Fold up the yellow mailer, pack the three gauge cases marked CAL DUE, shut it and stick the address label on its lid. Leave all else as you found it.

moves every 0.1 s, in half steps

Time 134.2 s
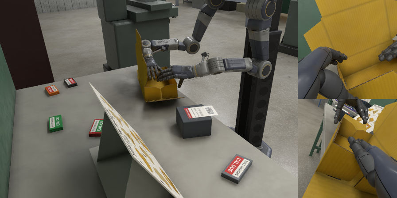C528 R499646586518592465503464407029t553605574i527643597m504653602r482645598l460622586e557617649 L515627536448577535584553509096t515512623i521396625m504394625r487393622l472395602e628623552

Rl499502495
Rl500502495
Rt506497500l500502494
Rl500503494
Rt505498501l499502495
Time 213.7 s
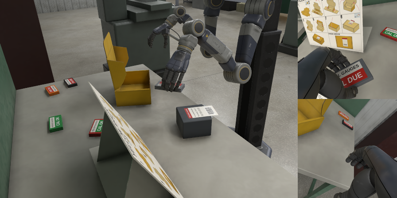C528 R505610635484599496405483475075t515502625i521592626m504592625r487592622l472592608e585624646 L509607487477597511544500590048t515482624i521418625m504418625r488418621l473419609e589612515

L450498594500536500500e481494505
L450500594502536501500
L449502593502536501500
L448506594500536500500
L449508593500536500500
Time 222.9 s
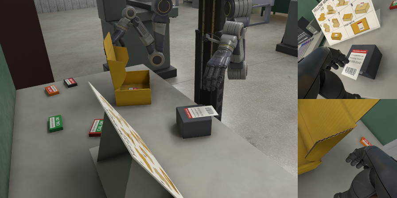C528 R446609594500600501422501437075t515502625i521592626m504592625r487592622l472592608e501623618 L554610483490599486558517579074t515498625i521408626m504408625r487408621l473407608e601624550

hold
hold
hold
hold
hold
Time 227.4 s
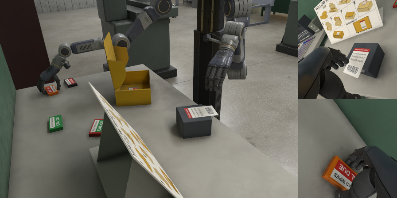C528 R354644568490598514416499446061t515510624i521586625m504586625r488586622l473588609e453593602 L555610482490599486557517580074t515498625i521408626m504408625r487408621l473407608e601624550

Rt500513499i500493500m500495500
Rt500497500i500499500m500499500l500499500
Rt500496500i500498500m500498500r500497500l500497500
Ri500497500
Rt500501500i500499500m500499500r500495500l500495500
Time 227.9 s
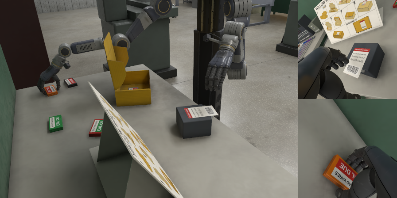C528 R354644567490598514416499446057t515512624i521583625m504582625r488583622l473584610e453593602 L555610482490599486557517580074t515498625i521408626m504408625r487408621l473407608e601624550

Rt500514499i500493500m500497500r500495500l500495500
Rt501526496i500487499m500494499
Rt502532492i500482498m500491498r500495499
Rt501525494i500484498m500492498
Rt501520496i500486499m500492499l500498500
Rt501526494i500482498m500490499
hold
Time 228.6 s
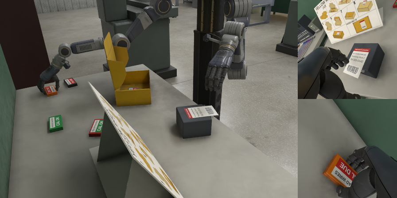C528 R354644568490598514416499446049t516518624i521582625m504581626r488580622l473578610e453593602 L555610482490599486557517580074t515498625i521408626m504408625r487408621l473407608e601624550

Rt501531491i500480497m501490498r501495499
hold
Rt501532491m501489498
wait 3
R504484500
R504462500t501530491
R502438501
R503430502t501530492i499482498m500491498
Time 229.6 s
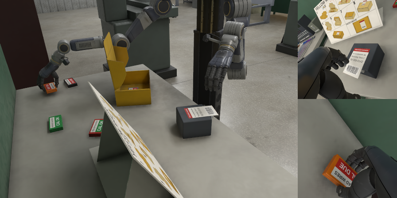C528 R354639567491599514416500446049t516518624i521581625m505581626r488580621l473578610e453593602 L555610482490599486557517580074t515498625i521408626m504408625r487408621l473407608e601624550

R502444501
R502466501t500529493
R502484501
Rt500528493i500483497r500496500
hold
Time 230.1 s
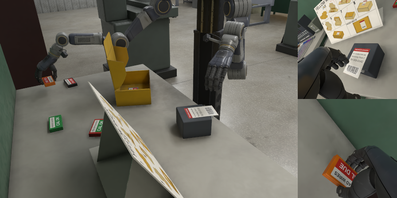C528 R354630568491599515416500446049t515517624i521581626m504580625r488580621l473578610e452591601 L555610482490599486557517580074t515498625i521408626m504408625r487408621l473407608e601624550

Rt501527493i500484498m500492498
hold
hold
R505496499t501528493
R508496498
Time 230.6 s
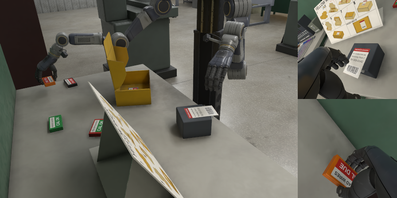C528 R354629568491599514416500446049t515517624i521581626m504581625r488580622l473578610e452591601 L555610482490599486557517580074t515498625i521408626m504408625r487408621l473407608e601624550

hold
hold
R502496501
hold
B498503498
B491512491
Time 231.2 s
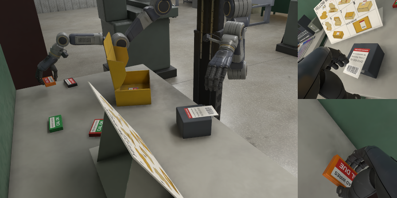C528 R355630568491599515416500446049t515517624i521581626m504581625r488580622l473578610e452592601 L555610482490599486558517580074t515498625i521408626m504408625r487408621l473407608e602624550

B482525481
B476534474
B474536473
B478530478
B486518486
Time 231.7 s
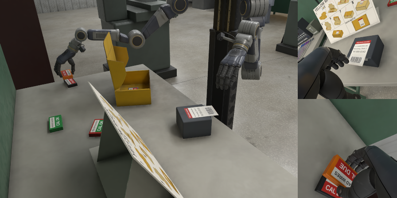C528 R375628586491598515411499454049t515517624i521581626m504581625r488580622l473578610e473592611 L568609483488598487564517575074t515498625i521408626m504408625r487408621l473407608e617624547

hold
hold
hold
hold
hold
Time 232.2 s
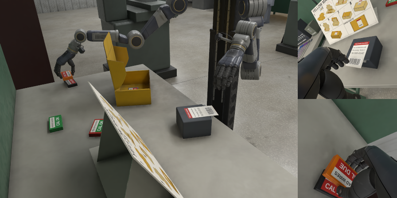C528 R373630587492599515411500454049t515517624i521581626m504581625r488580622l473578610e474592612 L565610484489599487565517574074t515498625i521408626m504408625r487408621l473407608e618624546

hold
hold
hold
hold
hold
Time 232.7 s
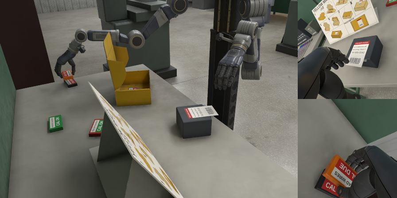C528 R374630587492599515411500454049t515517624i521581626m504581625r488580622l473578610e474592612 L565610483489599487565517574074t515498625i521408626m504408625r487408621l473407608e618624547

R522490506496506500500
R544484512490512497500
R564478517484518495500
R580474521481524493500
R590472524479528492500
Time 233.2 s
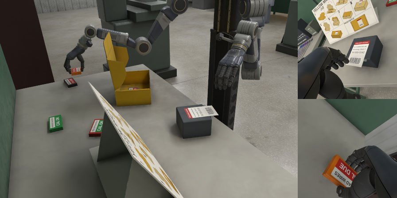C528 R387626590496600505406498466049t515517624i521581626m504581625r488580622l473578610e483602613 L566610484489599487565517574074t515498625i521408626m504408625r487408621l473407608e618624547

R593472524479528492500t502529492i499483497m500491498
R593472524477528491500
R591472523477528491500
R591472523477528491500
R593474524477528491500
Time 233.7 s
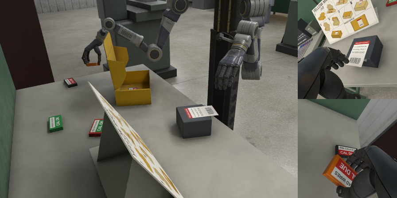C528 R411619596501599484400500493049t516518624i521581625m504580625r488580622l473578610e498614615 L566610483489599487565517574074t515498625i521408626m504408625r487408621l473407608e618624547

R594474522479528492500
R597474519482528492500
R603474514486526492500
R609476508493526496500
R609478499503522499500
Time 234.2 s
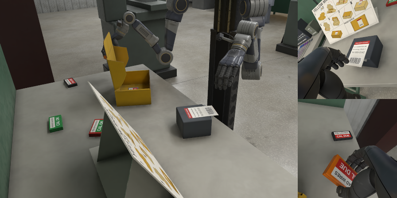C528 R441611600499595470402505521049t516518624i520581625m504580625r488580622l473578610e514621616 L566610483489599487565517574074t515498625i521408626m504408625r487408621l473407608e618624546

R611482488512518503500
R611486476521516503500
R603490474526514503500
R571492481520508502500
R538496490511504502500
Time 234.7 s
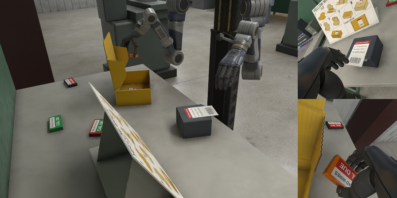C528 R464609596492599487405497532049t516518624i520581625m504580625r488580622l473578610e528624619 L566610483489599487565517575074t515498625i521408626m504408625r487408621l473407608e618624546

R522498494507502500500
R520498493507502500500
R520496493506502501500
R520496493506502501500e509500492
R522496494506502501500t500528492e518500481
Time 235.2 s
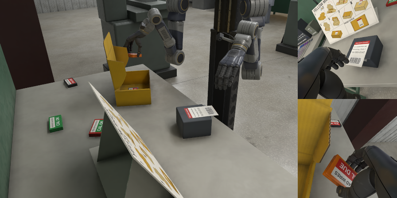C528 R470608594490599494406493534049t516518624i520581625m504580625r488580622l473578610e529624619 L566610483489599487565517574074t515498625i521408626m504408625r487408621l473407608e618624547

R522498494506502501500e524500479
R522498494507502500500e524502479
R522498494507502500500e524498482
R523498488509500501500e527500481
R527500481511500502500e532498477
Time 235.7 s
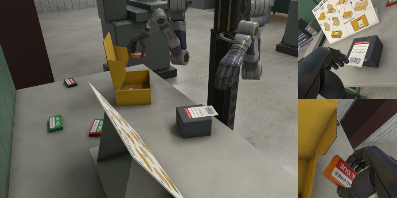C528 R475608592489599501407489535049t515517624i520581625m504580625r488580622l473578610e536623614 L566610483489599487565517574074t515498625i521408626m504408625r487408621l473407608e618624547

R533502475512500500500e537496475
R534500473512498500500e538494478
R532500472512498500500e535494479
R527504462512496500500e539490469
R511514433512486495500e549480447
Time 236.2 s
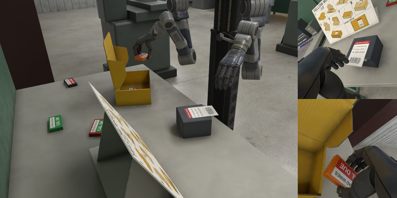C528 R483609583489599512406485531049t515517624i520581625m504580625r488580622l473578610e546622608 L566610483489599487565517575074t515498625i521408626m504408625r487408621l473407608e618624547

R494524406510478490500e555468428
R480528398507474488500e539464425
R470530400505470487500t501529492r500496500e514468432
R464530403503470488500e497472438
R465534408500474488500e489476447
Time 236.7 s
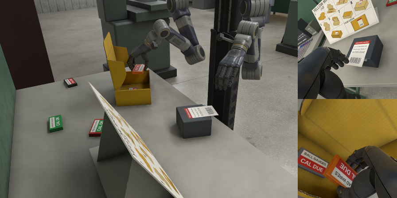C528 R477618556497598518400496506049t515517624i520581625m504580625r487580622l473578610e554613589 L566610483489599487565517574074t515498625i521408626m504408625r487408621l473407608e618624547

R464546422501480491500e483486465
R464558442499486495500e481496485
R467566465497492498500e478510506
R475564483e480518518
R486554496
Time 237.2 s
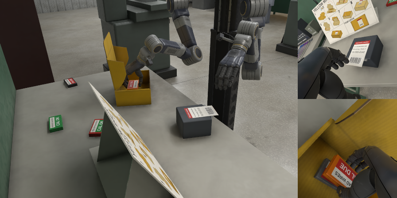C528 R470634544500598518400500496049t515517624i520581625m504580625r487580622l473578610e549612586 L566610483489599487565517575074t515498625i521408626m504408625r487408621l473407608e618624547

R495540501500500500500t501525494i500486498m501493498
R499524502t501521496i500488499m501494499
R501510503t500513498i500492499m500496499r500498500
R501502503499500502500t500502500i500499500m500499500r500499500
Rt500499500i500501500m500501500r500502500l500502500
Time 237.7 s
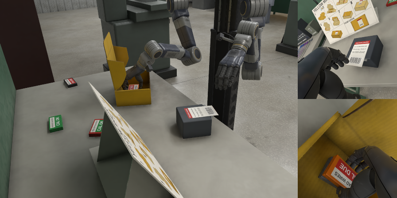C528 R469639544499598518400500496051t515515624i521581625m504581625r487580622l473578610e549614589 L566610483489599487565517574074t515498625i521408626m504408625r487408621l473407608e618624546

Rt500498500i500503500m500503500r500503500l500503500
Rt500498500i500503500m500503500r500504500l500504500
Rr500502500
Rt500494500i500503500m500503500r500503500l500505500
Rt500495500i500501500m500501500
Ri500499500l500503500
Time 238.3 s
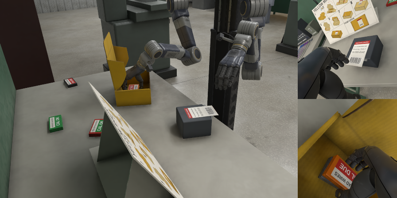C528 R469639544499598518400500496061t515510624i521586625m504585625r487585622l472585610e549614589 L566610483489599487565517575074t515498625i521408626m504408625r487408621l473407608e618624546

Rt500499500l500501500
Rt500498500i500501500m500501500r500502499l500503500
hold
Rt500499500
hold
Rl500501500
hold
Rl500499500
hold
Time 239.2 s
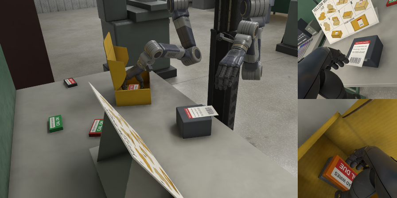C528 R469639544499598518400500496064t515508624i521586625m504586625r487587621l472588610e549614589 L566610483489599487565517574074t515498625i521408626m504408625r487408621l473407608e618624546

Rl500501500
R498500503l500502499
Rl500502499
Rl500502499
R501500503l500501499
hold
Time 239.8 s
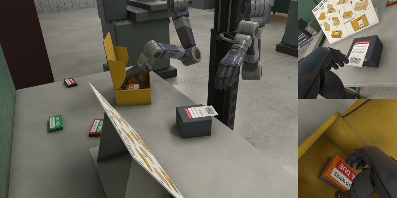C528 R469639544499598518400500496064t515508624i521586625m504586625r487587621l474584611e549614589 L566610483489599487565517574074t515498625i521408626m504408625r487408621l473407608e618624546

R501498503l499501500
R501484503
R502464501l499502499
R515438497l500503499
R533420496499502502500l499504499
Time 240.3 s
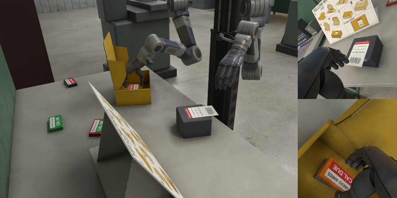C528 R471629544499598517400499497064t515508624i521586625m504586625r487587621l473586610e549613586 L566610483489599487565517574074t515498625i521408626m504408625r487408621l473407608e618624546

R542412515499506506500
R543416541498510511500e524494502
R541426565498514515500
R535438583498518520500l500501500
R532444592497520521500e515520546
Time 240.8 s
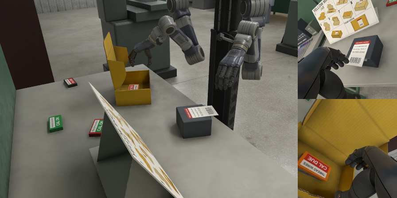C528 R481609558487598515402485509064t515508624i521586625m504586625r487587621l472589609e554613590 L566610483489599487565517574074t515498625i521408626m504408625r487408621l473407608e618624547

R529446593497520521500e532508537
R506454594493520517500l500502499e531500523
R477466595488518509500e508500509
R444488585482512499500e483498486
R415508566477506491500e465490457
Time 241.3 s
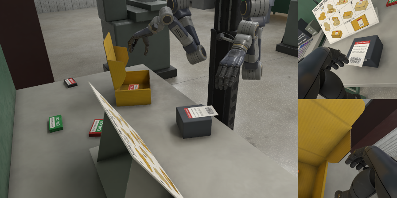C528 R475601581481598505405481526064t515508624i521586625m504586625r487587621l473587610e557615594 L566610483489599487565517574074t515498625i521408626m504408625r487408621l473407608e618624546

R403518555474504489500e450480431
R402522550472502488500e430470422
R400522549473500487500
R399522548475500488500l499504499
R398524545477498491500
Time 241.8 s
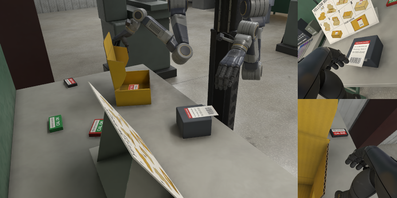C528 R448607593495598482404500529064t515508624i521586625m504586625r487587621l472588609e535606574 L566610483489599487565517574074t515498625i521408626m504408625r487408621l473407608e618624546

R398524540481494493500t500499500m500501500l500502499
R405522533487490495500
R415520523495488497500i500501500m500501500r500501500
R422518515500484500500t500499500m500501500
R428516509504482500500t500499500i500502500m500502500l500499500e441480514
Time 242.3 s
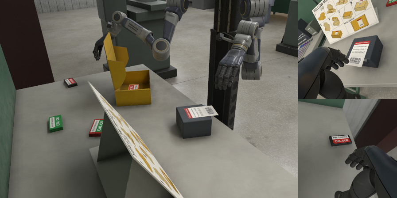C528 R424613599502597475402507518066t515507624i521587625m504587625r487588621l473589609e508598573 L566610483489599487565517574074t515498625i521408626m504408625r487408621l473407608e618624547

R430516506510480503500t500499500r500501500e450484515
R429518503511478504500t500498500i500502500r500502500e456488521
R430518501513474505500m500501500e458492524
R429516498515472506500t500498500m500501500r500502500l500501500e460490525
R430518497517472507500i500501500m500501500e460490525
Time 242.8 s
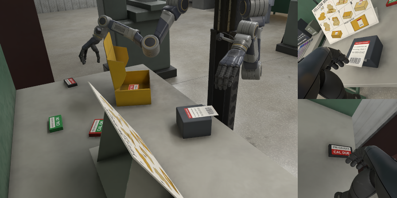C528 R405617600503599487400502495070t515505624i521589625m504589625r487590621l473589609e495594579 L566610483489599487565517574074t515498625i521408626m504408625r487408621l473407608e618624547

R430516497517472507500t500498500i500502500m500502500r500501500l500501500
R432518498517472507500
R432518498517472507500t500498500i500502500m500502500r500502500l500502500
R430518497516472509500i500501500
R431516495516472509500t500498500i500501500m500502500l500503499
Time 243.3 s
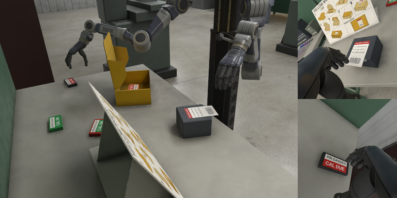C528 R385622600498600503405499470074t515502624i521591625m504591625r487592621l472591608e483589587 L566610483489599487565517574074t515498625i521408626m504408625r487408621l473407608e618624547

R433518496517472507500t500499500i500501500m500501500l500503499
R433518496517474507500t500499500m500501500r500501500l500503499
R441516498515476506500i500501500
R453512498510480506500
R471506497507488504500
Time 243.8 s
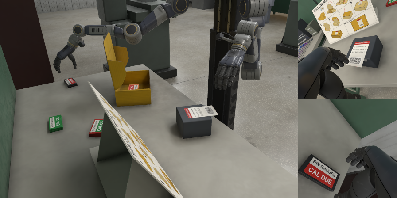C528 R369627601492599514413500450077t515501624i521592625m504592625r487593621l472595607e471581599 L566610484489599487565517574074t515498625i521408626m504408625r487408621l473407608e618624547

hold
hold
hold
hold
R503500499
R505500499
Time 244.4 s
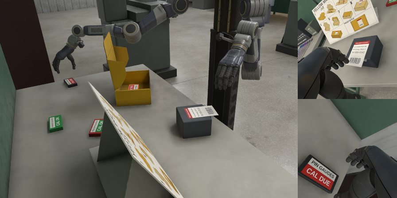C528 R368627600491598515414500449077t515501624i521593625m504592625r487593621l472595607e471580600 L566610484489599487565517574074t515498625i521408626m504408625r487408621l473407608e618624547

R505498499
hold
hold
R503498499
hold
R508508491
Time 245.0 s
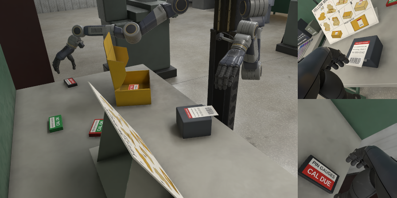C528 R369627600491598515414500450077t515501624i521593625m504592625r487593621l472595607e471580600 L566610484489599487565517574074t515498625i521408626m504408625r487408621l473407608e618624547

R515524479t500501500i500499500m500499500r500499500l500499500
R521540468t500504500i500498500
R523548465t500501500i500499500m500498500r500498500
R518550473t500506500i500497500m500498500r500498500l500498501
R511546485t500501500i500499500r500498500l500496502
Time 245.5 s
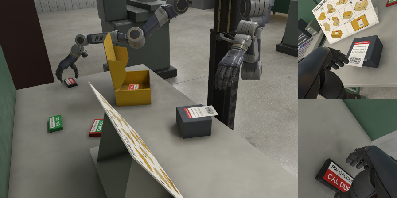C528 R373639592491598515414500450071t515505624i521590625m504590625r487591621l472593608e476586596 L566610483489599487565517574074t515498625i521408626m504408625r487408621l473407608e618624547

R506536494t500505500i500498500m500499500r500497500
R504526500t501514499i500492500m500495499l500498501
R503512502t500501500i500499500m500499500
Ri500499500m500498500
Ri500501500
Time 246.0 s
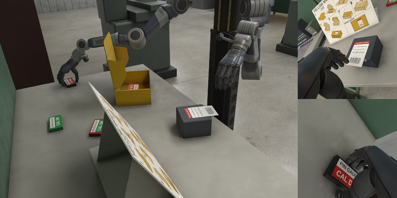C528 R373644592491598515414500450064t515508624i521587625m504588625r487588621l472590609e476588597 L566610483489599487565517574074t515498625i521408626m504408625r487408621l473407608e618624547

Rt500499500i500498500m500498500r500497500l500499500
Rt500505500m500499500l500497500
Rt501513499i500494500m500498500
Rt501520498i500490500m500495500
Rt500499500i500498500m500498500r500497500l500498500
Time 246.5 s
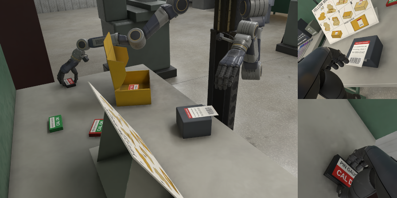C528 R373644592491598515414499450052t516518624i521584625m504585625r487586621l472587609e476588597 L566610483489599487565517574074t515498625i521408626m504408625r487408621l473407608e618624547

Ri500497500m500497500
Rt499498500i500499500m500499500l500497500
Rt500512499i500494500m500497500r500496500l500496500
Rt502525495i500488499m500495499r500496500
Rt502530492i500484498m500492498
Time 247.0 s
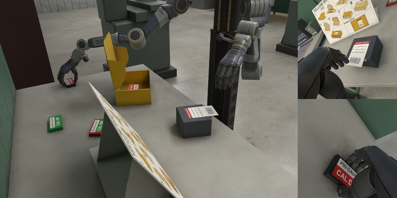C528 R373644592491598515414499450050t516519624i521583625m504583625r487582621l472581609e476588597 L566610483489599487565517574074t515498625i521408626m504408625r487408621l473407608e618624547

Ri500484498r501495500
Rt501529492i500481498m500490499
Rt501529491m500490498
Rt501530491
Rr500494499
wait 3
R503482502e499490490
R507460504498502499500
R519432511494508499500
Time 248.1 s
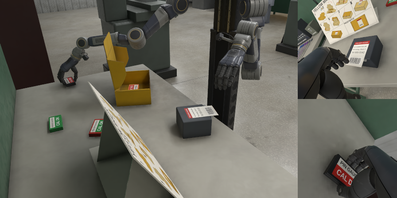C528 R374640592491599514413500450049t516520624i521583625m504583625r487581621l472581609e476587595 L566610483489599487565517574074t515498625i521408626m504408625r487408621l473407608e618624547

R541418521489512498500
R562428533483520497500
R577446542479526497500
R584456546477526496500
R584460546475526495500t500530491e535518476
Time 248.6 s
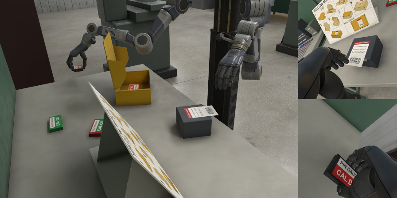C528 R390624601494600499406495468049t516520624i521583625m504583625r487581621l472581609e486594587 L566610483489599487565517574074t515498625i521408626m504408625r487408621l473407608e618624547

R583460548475528495500e528512479
R586460547475528495500e523510484
R588462544476528493500e523508484
R591462539480528495500e524508482
R597460528485528498500e537512475
